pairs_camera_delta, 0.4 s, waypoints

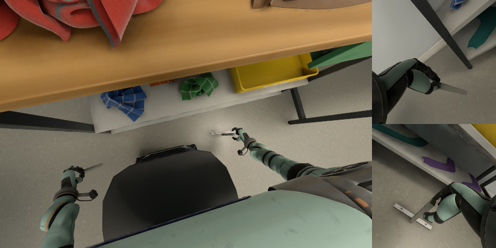R 291 62 891, -34 9 94, -5 -100 8, 20, tips 12 17 104, 13 62 105, 5 37 62. L -437 203 607, -13 8 99, 54 84 0, 2, tips 12 -33 103, 17 -45 104, 3 -51 106. Base. Head -15 55. Camera 1011, 13 -9 -99

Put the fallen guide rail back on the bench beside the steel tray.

R: position x=+1 y=+0 z=-2 grip=+4 thumb thumb_x=+0 thumb_y=-3 thumb_z=+0 index index_x=+0 index_y=+3 index_z=+0 middle middle_x=+0 middle_y=+0 middle_z=+0 | L: position x=+0 y=+0 z=-1 rotation rx=-0.1 ry=+0.1 rz=+0.0 grip=-2 thumb thumb_x=-3 thumb_y=-10 thumb_z=-4 index index_x=+0 index_y=+0 index_z=+0 middle middle_x=+1 middle_y=+10 middle_z=-5 | base forward=+0 left=+0 turn_left=+0.0 | head pan=+0.1 tilt=+0.0
